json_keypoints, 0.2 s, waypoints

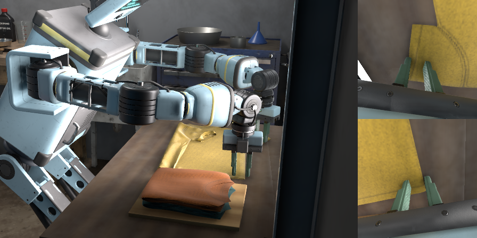R 640 -170 15, 1 0 -100, 100 9 1, 28. L 676 126 15, 0 0 -100, -90 43 0, 25. Base. Camera 745 -1345 575, -23 92 -32, 97 25 1
{"right": {"points": [639.5, -169.7, 135.4, 616.2, -172.0, 15.3, 664.3, -167.8, 15.6]}, "left": {"points": [675.2, 126.1, 134.5, 655.3, 136.2, 14.5, 696.1, 116.6, 14.6]}, "base": [0.0, 0.0, 0.000]}

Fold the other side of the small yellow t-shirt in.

{"right": {"points": [635.5, -170.0, 132.8, 614.4, -172.2, 12.7, 658.2, -168.3, 13.0]}, "left": {"points": [671.7, 127.5, 131.6, 652.8, 137.2, 11.6, 691.0, 118.8, 11.6]}, "base": [-0.1, 0.0, 0.000]}
